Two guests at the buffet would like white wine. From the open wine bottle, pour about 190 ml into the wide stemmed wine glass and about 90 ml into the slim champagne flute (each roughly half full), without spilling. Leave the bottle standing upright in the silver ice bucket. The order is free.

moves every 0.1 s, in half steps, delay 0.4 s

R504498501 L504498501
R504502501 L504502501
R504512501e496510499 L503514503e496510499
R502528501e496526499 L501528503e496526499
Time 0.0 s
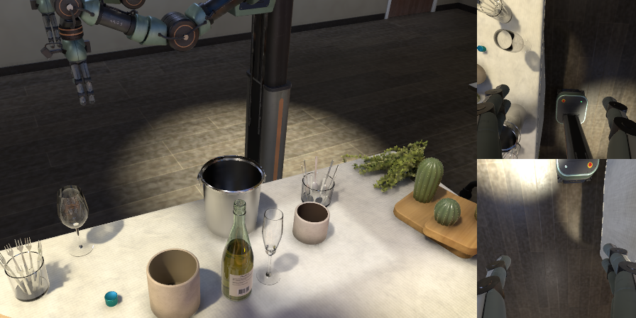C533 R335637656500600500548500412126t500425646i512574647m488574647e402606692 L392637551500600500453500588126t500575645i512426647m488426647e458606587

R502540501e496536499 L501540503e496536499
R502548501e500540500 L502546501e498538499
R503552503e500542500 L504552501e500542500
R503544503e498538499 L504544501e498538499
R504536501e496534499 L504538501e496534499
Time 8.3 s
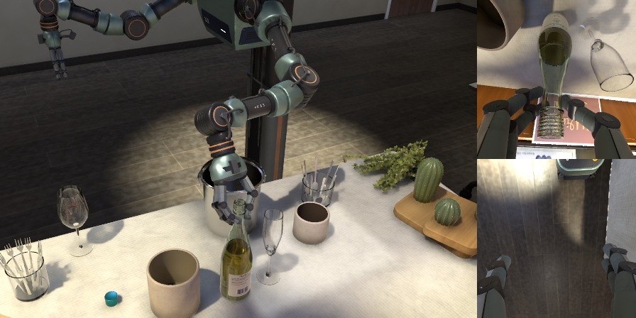C533 R336667656500600500548500412126t500425646i512574647m488574647e402635692 L505675465531582451584500554017t500513645i512475647m488483647e543630550

hold
hold
hold
hold
L503486503
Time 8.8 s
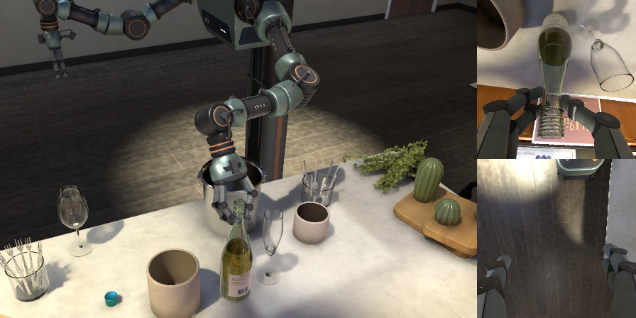C533 R336667656500600500548500412126t500425646i512574647m488574647e402635692 L505675464531582452584500554017t500513645i512475646m488484646e543630550

L503474503
L501462503
L501450504t500479488i500521493m500514494
L501458511t500484491i500521493m500509496
L501476509t500490496i500508499m500509497
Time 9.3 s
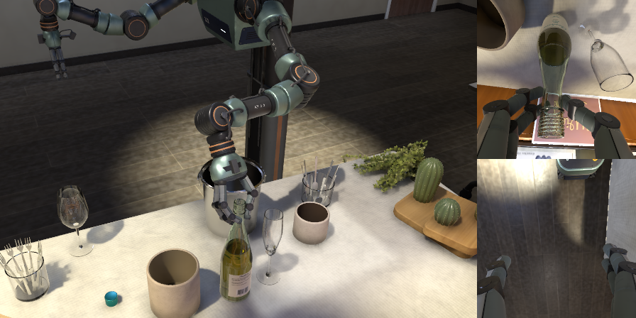C533 R336667656500600500548500412126t500425646i512574647m488574647e402635692 L505675465531582452584500554016t500513645i512475646m488484646e543629550

L501490503t500493497i500503500m500508498
Lt500498500i500499502m500504500
Lt500500501i500498501m500502500
L503498505i500499501m500503500
Lt500498499m500504499
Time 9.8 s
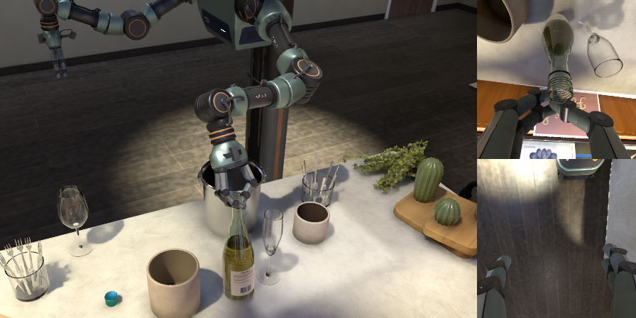C533 R336666656500600500548500412126t500425646i512574647m488574647e402635692 L505666465531582451584500554000t500499639i512492642m488495643e544625549

L504498499t500506502i500495502m500496501
L504498493t500518503i500483502m500481502
L505498491t500530504i500476502m500474502
L505498491t500527502i500479501m500478501
L504496493t500523500i500487500m500484500
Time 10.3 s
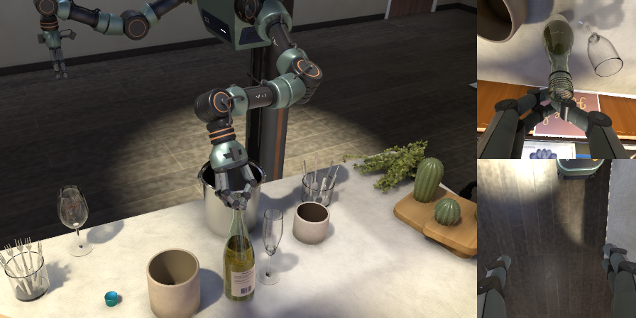C533 R336667656500600500548500412126t500425646i512574647m488574647e402635692 L505666464531582452584500554000t500501642i512490644m488495645e544625549

L506496495t500511500m500491500
L505496497i500498500
L503496499
L502496501
hold
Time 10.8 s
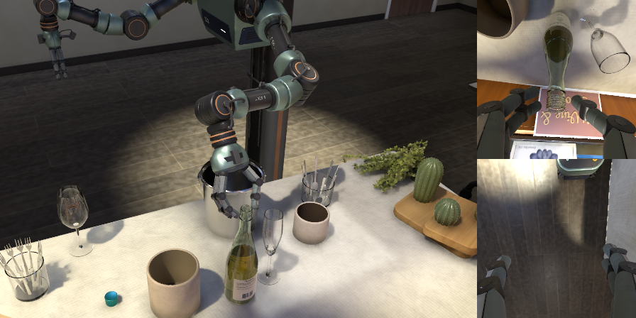C533 R336667656500600500548500412126t500425646i512574647m488574647e402635692 L506667461531582452584500554047t500532646i512466646m488469647e542627549

hold
hold
hold
hold
hold
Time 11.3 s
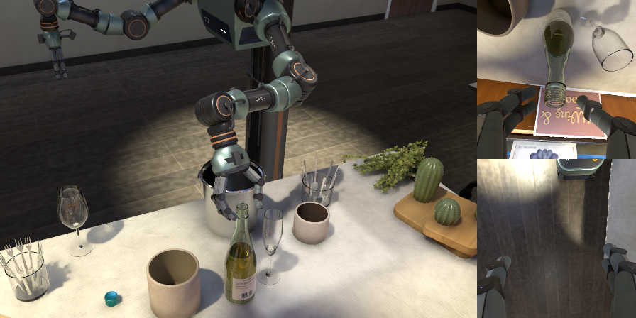C533 R336667656500600500548500412126t500425646i512574647m488574647e402635692 L506667460531582452584500554056t500537646i512464646m488464647e541627549

hold
hold
hold
hold
hold
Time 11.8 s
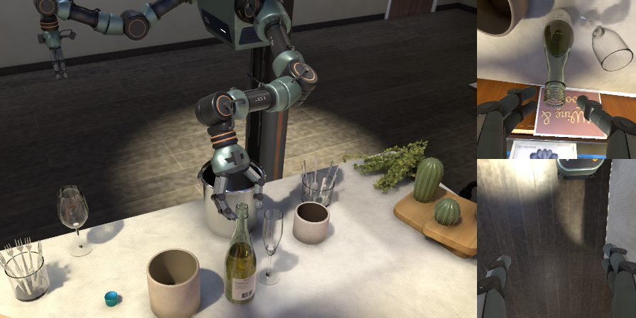C533 R336667656500600500548500412126t500425646i512574647m488574647e402635692 L507666460531582451584500554056t500537646i512464646m488464647e541627549

hold
hold
hold
hold
hold
